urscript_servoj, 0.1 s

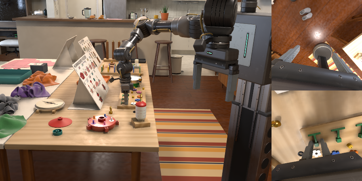R joints 83 78 -119 103 -56 -7 -35, 343 -531 33, -4 3 -100, -53 -85 0, 25. L joints 125 32 -113 97 -84 28 149, 544 295 369, 0 0 -100, 0 -100 0, 110. Torso joints 791. Base. Camera 1104 793 597, -50 -81 -31, -85 52 2
servoj([1.4481, 1.3628, -2.0855, 1.8047, -0.9720, -0.1138, -0.6128]) # right
rq_move(196) # right
servoj([2.1794, 0.5671, -1.9744, 1.6852, -1.4699, 0.4828, 2.6082]) # left
rq_move(0) # left
set_torso([0.791])
set_base([0.000, 0.000, 0.0000])

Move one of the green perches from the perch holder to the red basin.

servoj([1.4464, 1.3618, -2.0858, 1.8054, -0.9696, -0.1162, -0.6121]) # right
servoj([2.1783, 0.5657, -1.9756, 1.6816, -1.4697, 0.4831, 2.6057]) # left
set_base([0.000, 0.000, 0.0004])
